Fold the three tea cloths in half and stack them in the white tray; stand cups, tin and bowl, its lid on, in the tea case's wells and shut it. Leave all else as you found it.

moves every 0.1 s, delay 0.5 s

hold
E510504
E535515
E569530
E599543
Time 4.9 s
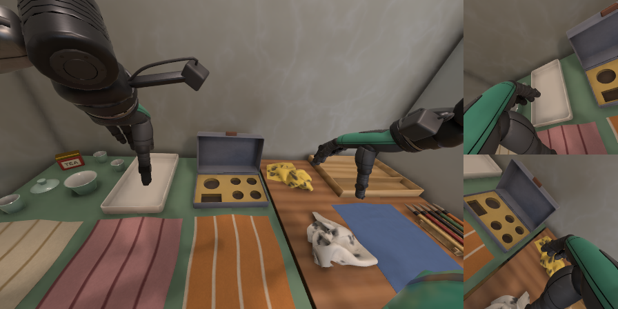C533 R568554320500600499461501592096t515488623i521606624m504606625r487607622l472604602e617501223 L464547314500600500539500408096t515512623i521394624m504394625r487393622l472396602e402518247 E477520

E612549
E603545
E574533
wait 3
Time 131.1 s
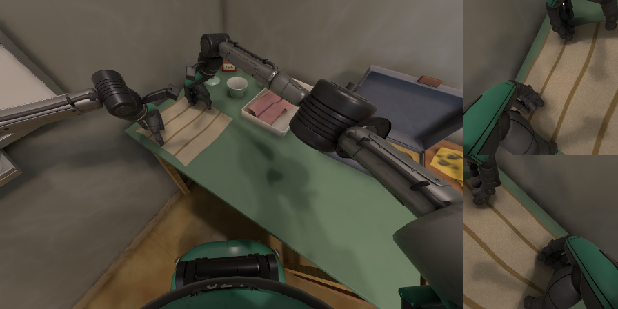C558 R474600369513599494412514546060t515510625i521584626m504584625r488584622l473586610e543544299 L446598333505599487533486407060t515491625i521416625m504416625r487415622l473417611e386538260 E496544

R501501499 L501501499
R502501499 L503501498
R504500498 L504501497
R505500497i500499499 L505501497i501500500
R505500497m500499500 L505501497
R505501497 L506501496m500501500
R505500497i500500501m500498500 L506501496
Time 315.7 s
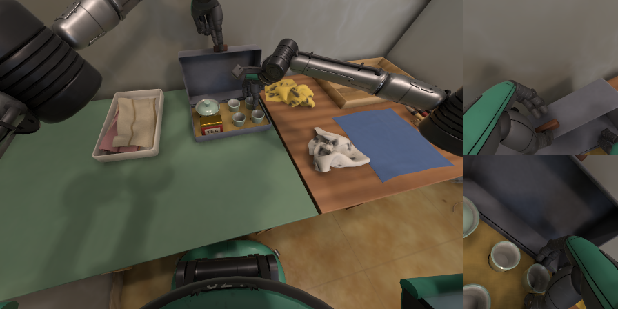C557 R521594370500600501471499596054t515512624i524581625m506581625r490540565l479539558e594537292 L494554389523597496524491403026t515474625i524433626m506433626r490460566l479461559e446524295 E496544

R502477499
R504476499
R513476498
R522477496
R529479495
R531481494499499500500
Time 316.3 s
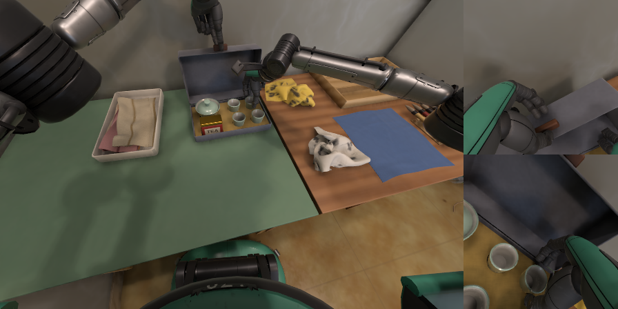C557 R521590369500600501471499596054t515512624i524581625m506581625r490540566l479539559e595534292 L494554389523597496524491403026t515474625i524433626m506433626r490460566l479461559e446523294 E496544

R532482494e521491484
R532483493499498500500
R531485493
R531487493500498500500
R529489493500498500500
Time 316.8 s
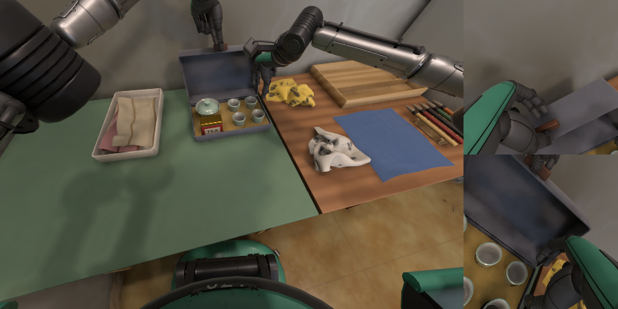C557 R530579368500600501471499596054t515512624i524581625m506581625r490540566l479539559e603531287 L494554389523597496524491403026t515474625i524433626m506433626r490460566l479461559e446523294 E496544

R527492493499498500500
R524494493
R520496494
R512497496500499500500
hold
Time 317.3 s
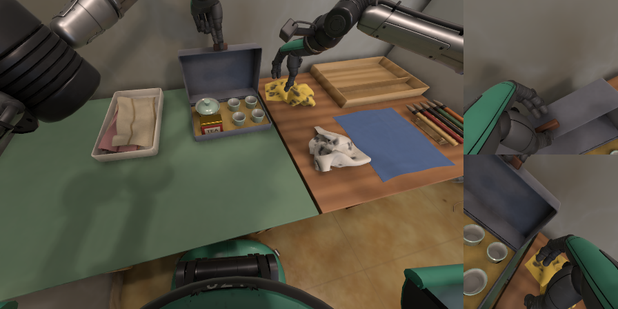C557 R547571364500600501468499595054t515512624i524581625m506581625r490540566l479539559e612528278 L494554389523597496524491403026t515474625i524433626m506433626r490460566l479461559e446523294 E496544

hold
hold
R500500500
hold
hold
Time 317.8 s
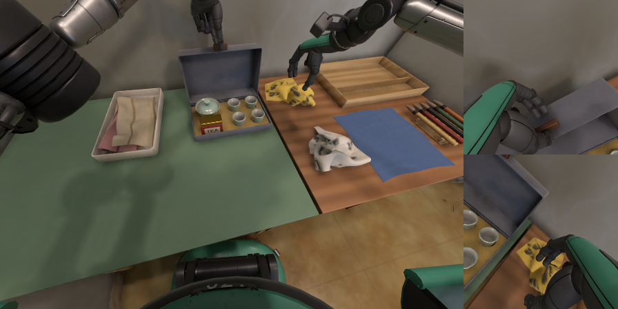C557 R555569362500600500466500594054t515512624i524581625m506581625r490540566l479539559e616528273 L494554389523597496524491403026t515474625i524433626m506433626r490460566l479461559e446523294 E496544

R500500500
hold
R500500500
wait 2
R504498497t500495500i500506500m500506500 L501499494
R508497494t500489500i500511500m500511500 L502499489501500500500
R512495492t500484500i500515500m500516500 L503498484503500501500e477502498
R513494491500499500500t500483499i500515500m500517500 L504497483504500501500
R514494490t500486499i500511500m500515500 L504496483505500501500
R516494489 L504498484505500501500
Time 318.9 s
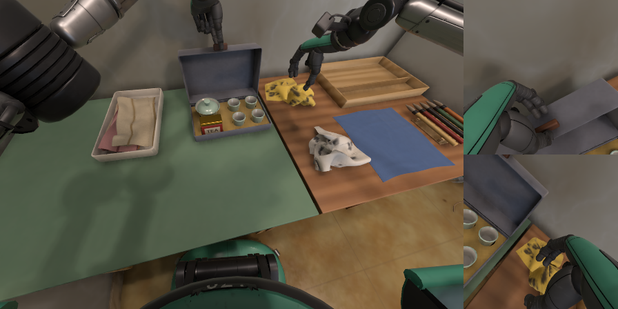C557 R555569362500600500466500594055t515512624i524581625m506581625r490540566l479539559e617528273 L494554389523597496524491403026t515474625i524433626m506433626r490460566l479461559e445523294 E496544

R516494488500499500500t500496499i500505499 L504498484506500502500
R517493488500498499500 L504498483508500502500
R518493486 L505499481509500502500
R518493485499499500500 L505500480509500502500
R518493484 L505500480509500503500
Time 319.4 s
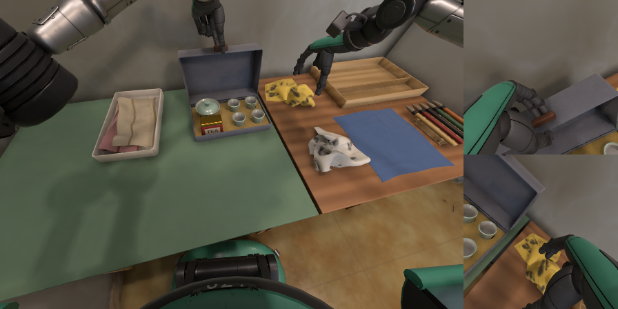C557 R561567359500600500465500594096t515490624i524602625m507604626r490540566l479539559e621528267 L496553382521598503524498403026t515474625i524433626m506433626r490460566l479461559e435525293 E496544

R517493484500499500500 L505501480509500503500
R516493483500498500500 L505502480509501502500
R516493482 L505503480509500502500e488501496
R515493481 L505504480510500502500
R514493481500499500500 L505505480511500503500
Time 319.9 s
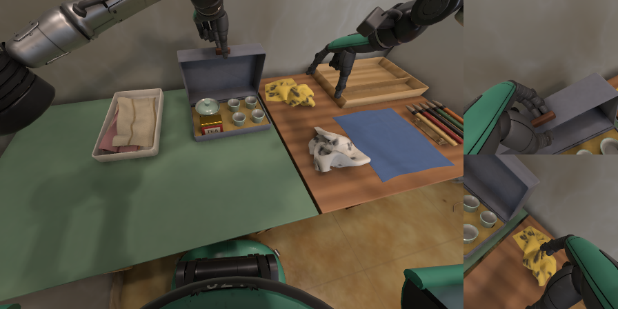C557 R571563351500600500463500593096t515488623i524606624m507606626r490540566l479539559e625527258 L498552372517597519524514404026t515474625i524433626m506433626r490460566l479461559e426528291 E496544

R514494481500498500500 L505506480511500503500
R514494481 L504507481511500503500
R513494482499498500500 L505507482511500503500
R512494482499498500500 L504508483510500503500
R511495483500498500500 L504508484510500503500
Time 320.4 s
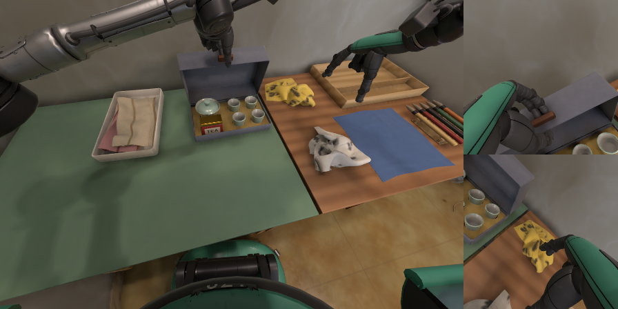C557 R578560343500600500462500592096t515488623i524606624m507606626r490540566l479539559e629527248 L500554364514593533523530407026t515474625i524433626m506433626r490460566l479461559e421529290 E496544

R511496483 L503508486509500503500
R510496485500499500500 L503508487508500502500e501502500
R509496486499499500500 L503508489507500502500
R508496488 L502506492506500501500
R507497489500499500500 L502504494504500501500
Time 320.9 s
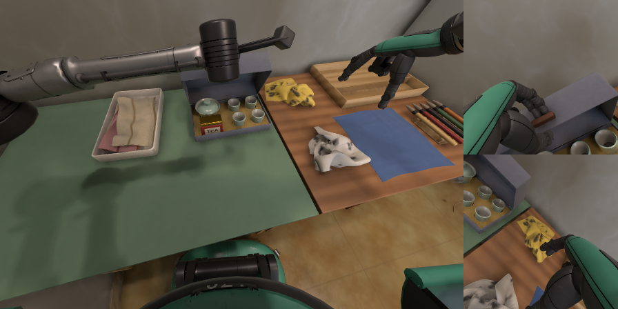C557 R585557334500600500459500591096t515488623i524606624m507606626r490540566l479539559e631526237 L502557355509586551521548415026t515474625i524433626m506433626r490460566l479461559e419532289 E496544

R504498493 L501502497
hold
hold
hold
L500499500t500504500i500495500m500495500
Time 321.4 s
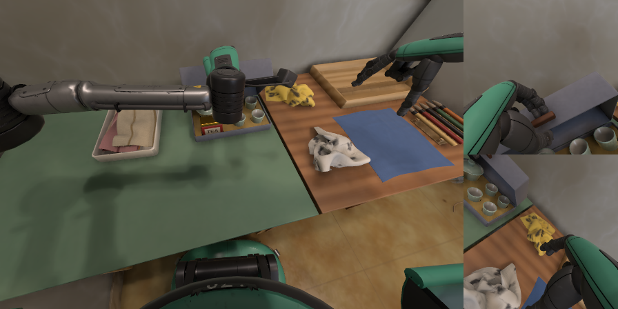C557 R590556327500600500457500590096t515488623i524606624m507606626r490540566l479539559e631526230 L503561350506578562520560422026t515474625i524433626m506433626r490460566l479461559e420534289 E496544

L500498500501500501500t500510500i500490500m500490500
L500497501t500515500i500485500m500485500
L499497502t500517500i500483500m500483500
L499497503500499501500t500517499i500483499m500483499
L499497504
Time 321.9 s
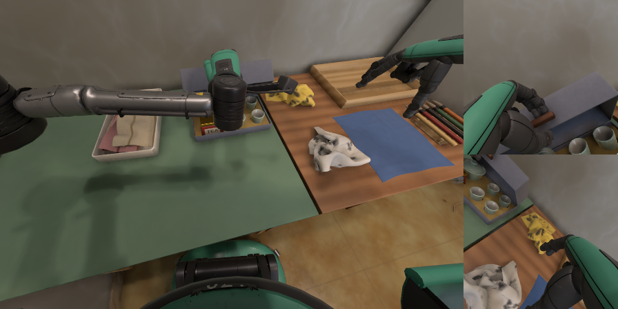C557 R590555326500600500457500590096t515488623i524606624m507606626r490540566l479539559e631526229 L504561350506578562519560422026t515474625i524433626m506433626r490460566l479461559e420534289 E496544

L500497503i500494500
L499497503500499501500
L499497503
L499497503
L499497503
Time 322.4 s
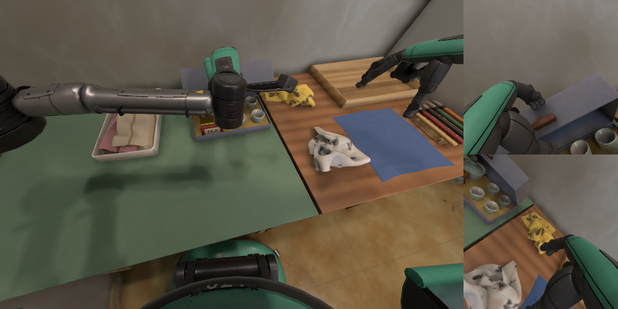C557 R590555326500600500457500590096t515488623i524606624m507606626r490540566l479539559e631526229 L503560351504578563519561423070t515495625i524410625m506410626r490460566l479461559e421534289 E496544

L499497504499499501500
L499497504
L500497503
L500497502500500501500
L499496503
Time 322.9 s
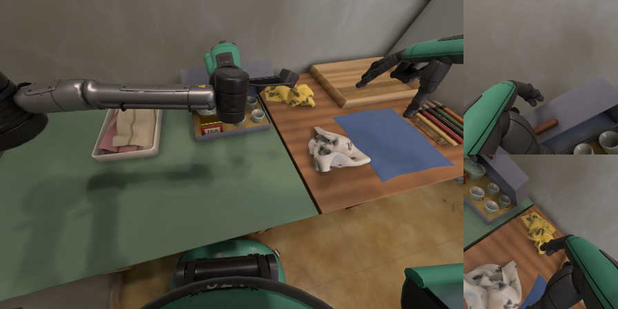C557 R590555326500600500457500590096t515488623i524606624m507606626r490540566l479539559e631526229 L503559353503578563519561423077t515499624i524406626m506407625r490460566l479461559e421533290 E496544

L499497503500499501500
L499497503
L500497503500499501500
L500497503
hold
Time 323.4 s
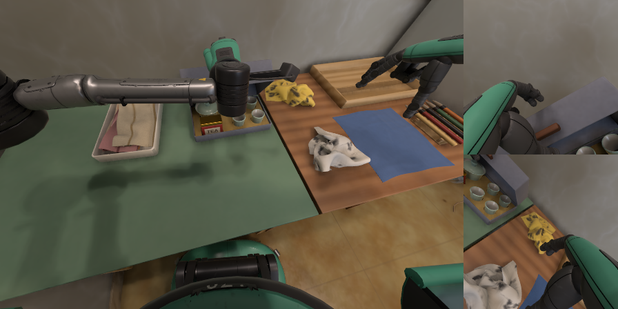C557 R590555326500600500457500590096t515488623i524606624m507606626r490540566l479539559e631526229 L503557354501579562519561423077t515499624i524407626m506407625r490460566l479461559e422532290 E496544

hold
hold
L499502502494499499500
L499504504487499499500e502496501
L499506505483499498500e503495501
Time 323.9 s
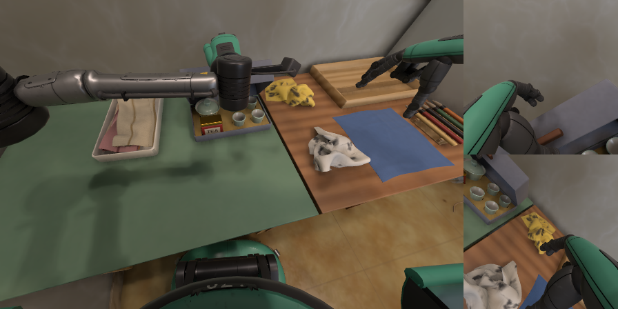C557 R590555326500600500457500590096t515488623i524606624m507606626r490540566l479539559e631526229 L502556356499579562519561423077t515499624i524407626m506407625r490460566l479461559e423532290 E496544

Re501504502 L499507503483499498500
L500509499487499498500
L501510494492500499500
L502509491498500500500
L502508490503500501500
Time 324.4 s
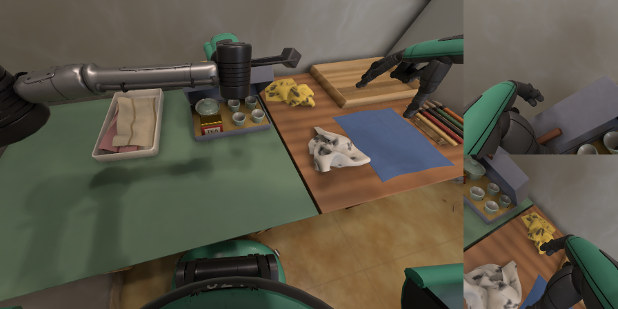C557 R590555326500600500457500590096t515488623i524606624m507606626r490540566l479539559e631526229 L502558357500586550521549415078t515499624i524407626m506407625r490460566l479461559e424531291 E496544

L503509489505500501500
L503511488506500501500
L503511488507500501500
L503512489507500502500
L503512489507500502500
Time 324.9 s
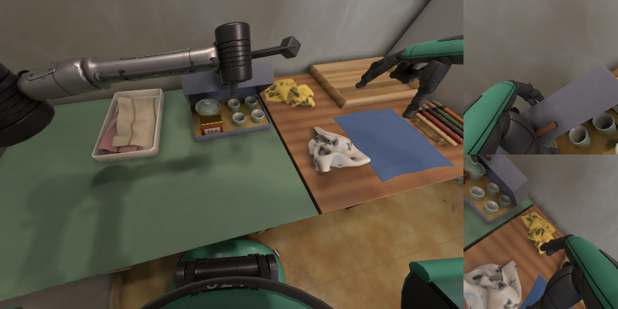C557 R590556326500600500457500590096t515488623i524606624m507606626r490540566l479539559e631527229 L503563354501591540522539411078t515499624i524407626m506407625r490460566l479461559e424532291 E496544

L503513489507500502500
L502513490507500502500e503504501
L502513491506500502500e504504501
L502513492506500501500e505505501
L502514492507500501500
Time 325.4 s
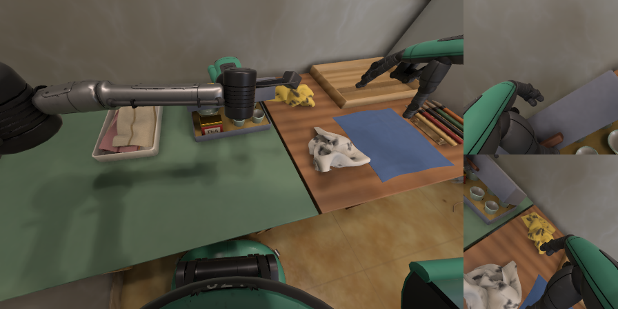C557 R590556326500600500457500590096t515488623i524606624m507606626r490540566l479539559e631527229 L504568349498586551521550416078t515500624i524407626m506407625r490460566l479461559e425536291 E496544

L501514492507500502500
L502514492507500502500t501500501
L502514493507500502500
L501514494507500502500
L501513495507500502500
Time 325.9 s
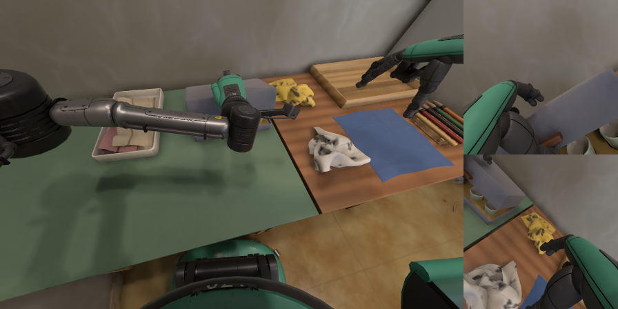C557 R590555326500600500457500590096t515488623i524606624m507606626r490540566l479539559e631527229 L505574345496580560519560422078t515500624i524407626m506407625r490460566l479461559e427538291 E496544

L501513496507500501500
L501511497506500501500
L500510497505500501500t500498500e507503501
L500509497505500501500
L501508497504500501500t499498500
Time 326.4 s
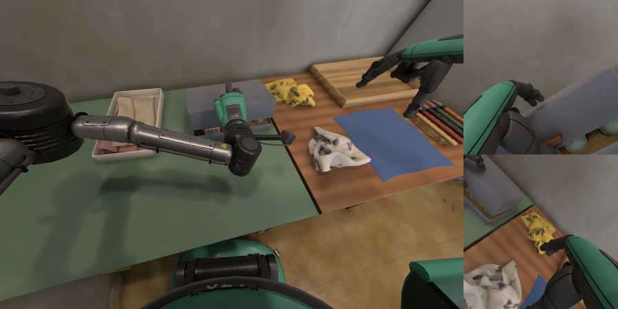C557 R590555326500600500457500590096t515488623i524606624m507606626r490540566l479539559e631527229 L506581342494571570517570430079t516501625i524407626m506407625r490460566l479461559e430543291 E496544

L501507498503500501500
L500505499503500501500e501510497
L500504499e499512496
L499504500502500501500r500500501e498511496
Lt500501500
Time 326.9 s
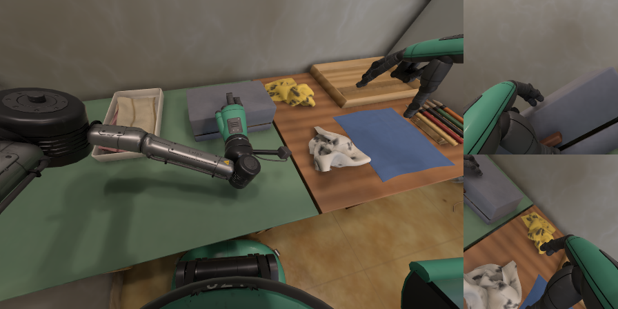C557 R590555326500600500457500590096t515488623i524606624m507606626r490540566l479539559e631527229 L506586340493565576516576437078t516500625i524407626m506407625r490460566l479461559e433546291 E496544

L499503501500500500500t500501500
hold
hold
L501500497t500507500i500494500m500493501
L502498492t500512498i500489499m500488500
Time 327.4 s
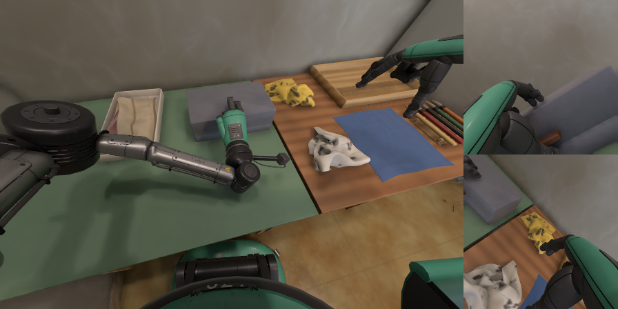C557 R590555326500600500457500590096t515488623i524606624m507606626r490540566l479539559e631527229 L506588340491561579514579440078t515500625i524407626m506407625r490460566l479461559e433550290 E496544

L504495484i500490499m500488500e501507498
L505491479i500494499e499511496
L502487481497500499500
L498482486494500498500
L495479488492501497500
L494476488490501497500
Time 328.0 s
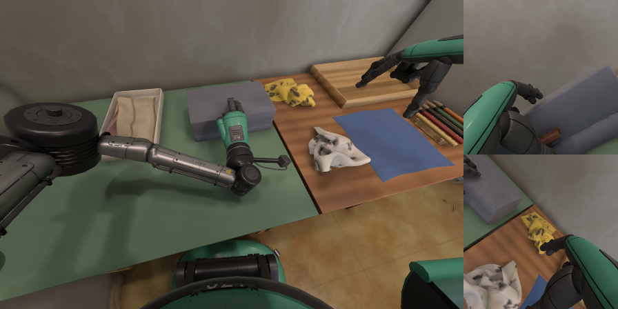C557 R590555326500600500457500590096t515488623i524606624m507606626r490540566l479539559e631527229 L507587337491562578515578440096t514510623i524396625m506396625r490460567l479461559e434551289 E496544

L492474489488500496500
L491473491487500496500
L490473493487500496500e485488499
L490473494487501496500e486483500
L490474495487501496500e487485499
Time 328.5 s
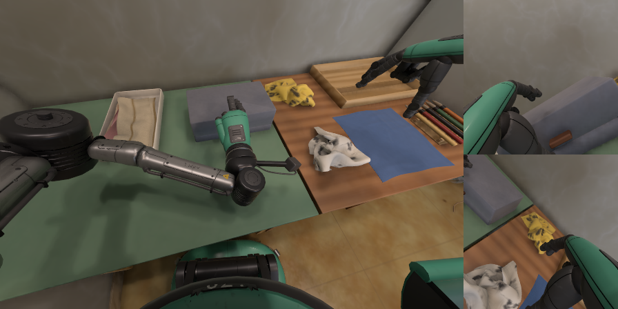C557 R590555326500600500457500590096t515488623i524606624m507606626r490540566l479539559e631527229 L507578329495570571517571432096t515512623i524396625m506393625r490460567l479461559e429551288 E496544

L490477496487500497500e488490498
L491479496488500497500e491493498
L492481497489500497500
L493484498491500497500
L495487499492500498500
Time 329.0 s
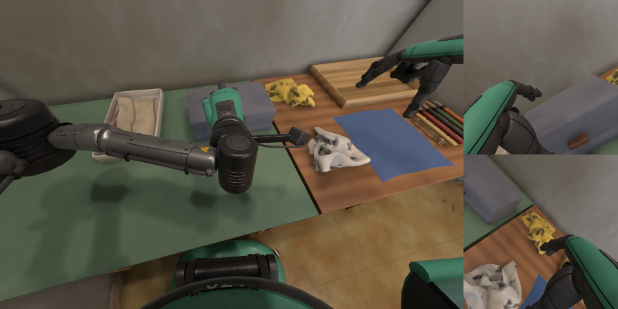C557 R590556326500600500457500590096t515488623i524606624m507606626r490540566l479539559e631527229 L502566324501584554520553417096t515512623i524396625m506393625r490460567l479461559e422545288 E496544

L497493499495500499500
L499497499
hold
hold
hold
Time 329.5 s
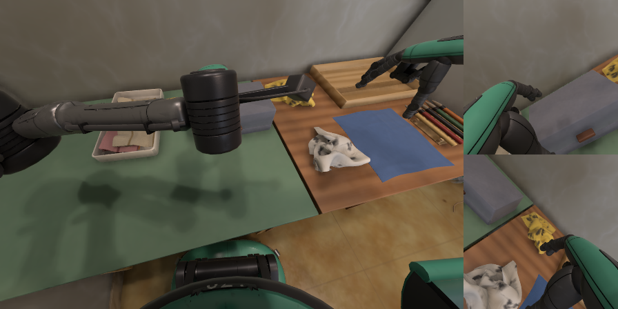C557 R590556326500600500457500590096t515488623i524606624m507606626r490540566l479539559e631527229 L498557323505592538523536409096t515512623i524396625m506393625r490460567l479461559e418543287 E496544

hold
hold
hold
hold
hold
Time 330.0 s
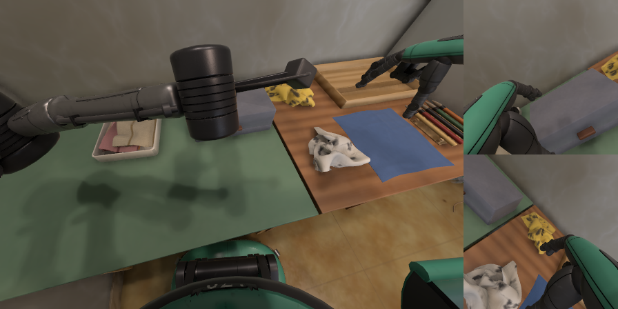C557 R590556326500600500457500590096t515488623i524606624m507606626r490540566l479539559e631527229 L498557322505593536523534409096t515512623i524396625m506393625r490460567l479461559e418543287 E496544

hold
hold
hold
hold
hold
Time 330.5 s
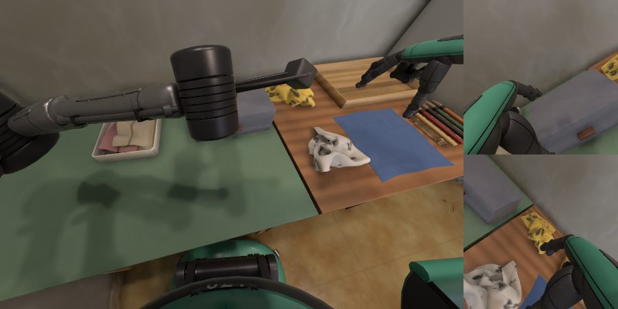C557 R590556326500600500457500590096t515488623i524606624m507606626r490540566l479539559e631527229 L498557322505593536523534409096t515512623i524396625m506393625r490460567l479461559e418543287 E496544

done
